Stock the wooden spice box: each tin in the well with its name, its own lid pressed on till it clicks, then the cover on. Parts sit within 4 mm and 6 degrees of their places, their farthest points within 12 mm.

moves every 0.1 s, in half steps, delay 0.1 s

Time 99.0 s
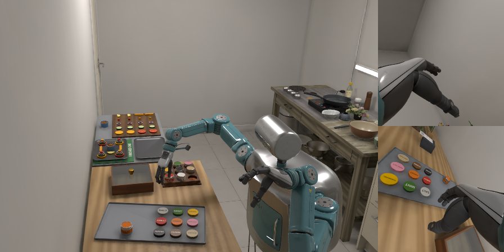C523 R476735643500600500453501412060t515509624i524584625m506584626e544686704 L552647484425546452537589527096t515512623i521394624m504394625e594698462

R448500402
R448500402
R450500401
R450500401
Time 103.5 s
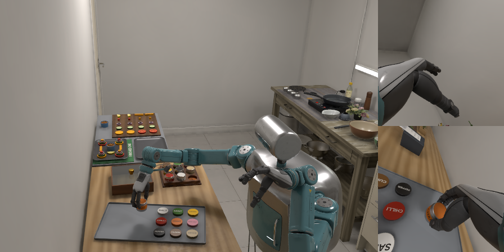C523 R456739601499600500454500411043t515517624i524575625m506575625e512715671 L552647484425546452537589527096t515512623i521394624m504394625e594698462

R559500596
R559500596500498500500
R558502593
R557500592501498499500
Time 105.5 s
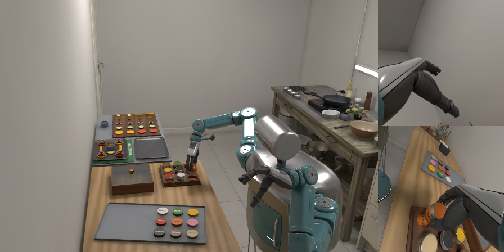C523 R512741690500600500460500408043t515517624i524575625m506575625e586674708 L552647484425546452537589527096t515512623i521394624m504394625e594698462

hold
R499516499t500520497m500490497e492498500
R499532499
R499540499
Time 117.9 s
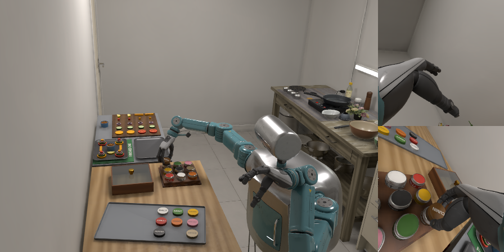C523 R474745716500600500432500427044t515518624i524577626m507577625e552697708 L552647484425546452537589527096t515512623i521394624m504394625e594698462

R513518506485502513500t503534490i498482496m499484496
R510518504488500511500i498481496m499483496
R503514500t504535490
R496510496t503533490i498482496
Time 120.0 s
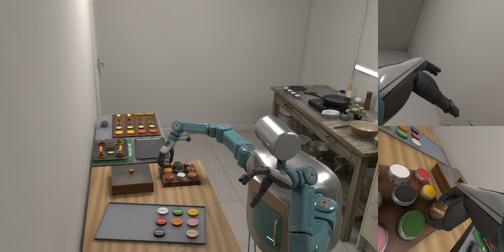C523 R474751715500600500432500427044t515517625i525576625m506576625e553698708 L552648484425546452537589527096t515512623i521394624m504394625e594698462

Rt500499500i499502500m500502500
Rt500499500i500502500m500502500
Rt500494500i500505500m500505500
Rt501494499i500506500m500506500
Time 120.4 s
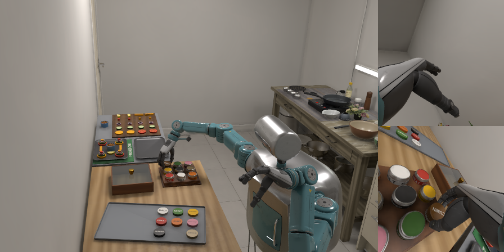C523 R474751715500600500431500427049t514515625i524578625m506578625e553697708 L552647484425546452537589527096t515512623i521394624m504394625e594698462

Rt501497500i500504500m500504500
R500498500t501498500i500503500m500503500
R500480500t500499500
R501462496
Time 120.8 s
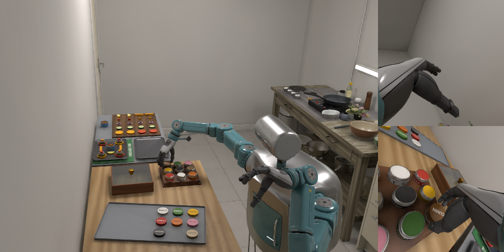C523 R474749715500600500431500427059t515510624i524584625m506584625e553697708 L552647484425546452537589527096t515512623i521394624m504394625e594698462

R513456468500492500500
R524460438500484500500
R534474415500478500500
R538488402500476500500e539506508
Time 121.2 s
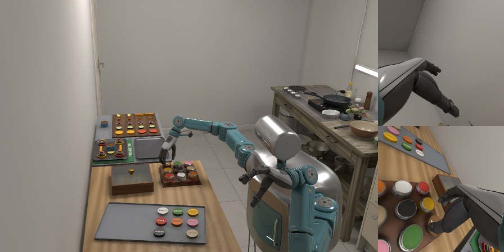C523 R479741704500600501439500421060t515509624i524584625m506584625e560696710 L552647484425546452537589527096t515512623i521394624m504394625e594698462

R540498396499474499500
R542500395499474499500
R542500395499474499500
R542500395497474500500
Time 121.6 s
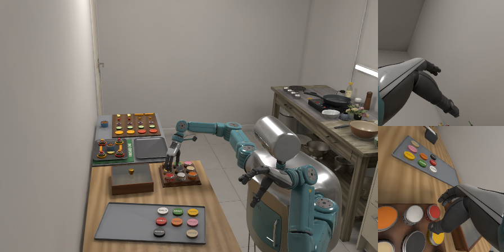C523 R486740685500600501453501412060t515509624i524584625m506584625e565697711 L552647484425546452537589527096t515512623i521394624m504394625e593698462

R540502396497474500500
R540502396499474499500e494504500
R539500395499472499500e484506499
R539500395499472499500e471502496
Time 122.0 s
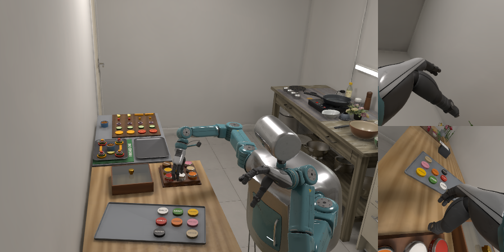C523 R495740663500600501470501405060t515509624i524584625m506584625e566697711 L552647484425546452537589527096t515512623i521394624m504394625e594698462

R540502396499474499500
R540502396499474499500
R543500396499474499500
R540502396497474500500
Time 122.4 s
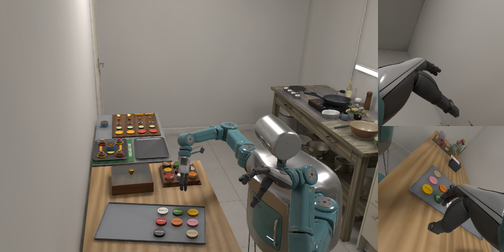C523 R503741641500600501489501401060t515509624i524584625m506584625e559696710 L552647484425546452537589527096t515512623i521394624m504394625e594698462

R538510399499476501500
R538522405500476500500
R530538425499480499500
R520548448499488499500
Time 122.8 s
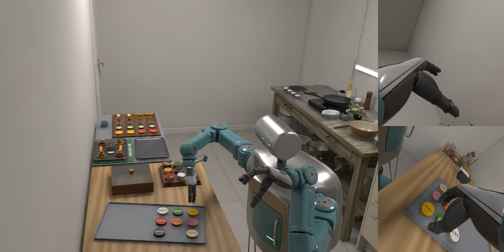C523 R511744620500600501507501400060t515509624i524584625m506584625e545695705 L552647484425546452537589527096t515512623i521394624m504394625e594698462

R510544474499494499500
R504534490
R501520499
hold
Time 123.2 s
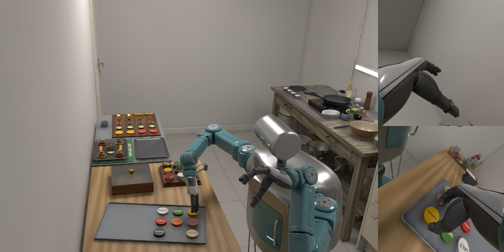C523 R513752615501600500511500401060t515509624i524584625m506584625e538696702 L552647484425546452537589527096t515512623i521394624m504394625e594698462

hold
hold
R497516500t500503500i500499500m500499500
R496530502500500503500t500508500i500496500m500497500
R497534500t500503500i500499500m500499500
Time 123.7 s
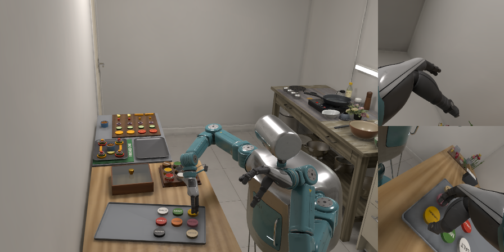C523 R513754615501600500511500401060t515509624i524584625m506584625e538697702 L552647484425546452537589527096t515512623i521394624m504394625e594698462

R500528500t500499500i500499500m500499500
R500516500t500497500
Rt500498500
hold
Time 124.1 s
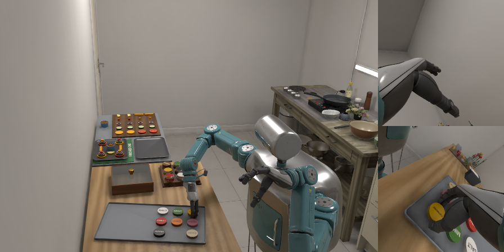C523 R513759615499600500511500401056t515512624i524582625m506583625e538697701 L552648484425546452537589527096t515512623i521394624m504394625e594698462

Rt500503500i500497500m500497500
Rt500509500i500492500m500492500
Rt500512500i500488500m500488500
Rt500501500i500499500m500499500
Rt501506499i500499499m500500499
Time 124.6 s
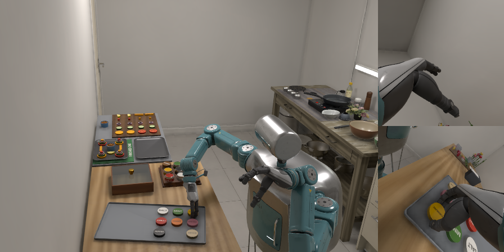C523 R513760615499600500511500401046t515516625i524577626m506577625e538697701 L552647484425546452537589527096t515512623i521394624m504394625e594698462

Rt501513498i499497499m500498499
R499498501t501516497i499493499m500495498
R499480504t501514498m500494499
R494460513500504500500t501515498i499490499m500491498
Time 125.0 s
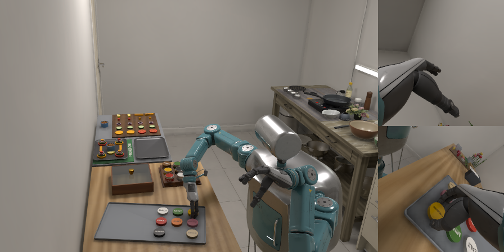C523 R513759615499600500511500401045t515518624i524578625m506578625e538697702 L552648484425546452537589527096t515512623i521394624m504394625e594698462

R483446536500510500500
R473444562499518499500e555496528
R464454584499526499500e571502532
R459468595500528500500
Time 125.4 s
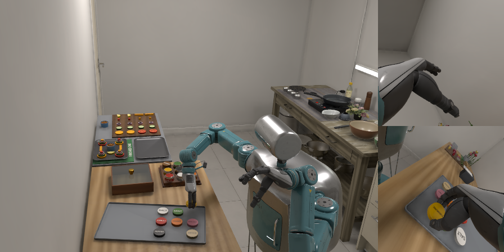C523 R509748624500600500502500400045t515517624i524577625m506576625e549696707 L552648484425546452537589527096t515512623i521394624m504394625e594698462

R458482603501530499500
R457492604501530499500
R454496604501530501500
R454498604501530501500
